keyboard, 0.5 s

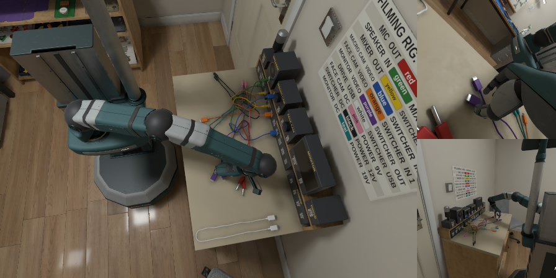R 99 958 245, 1 99 16, -100 0 8, 16, tips 15 25 124, 15 69 125, 7 44 74. Base. Camera 996, 3 92 38, 100 -4 0

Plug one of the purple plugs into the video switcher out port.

> d2 f20 w4 k1 e1 x1
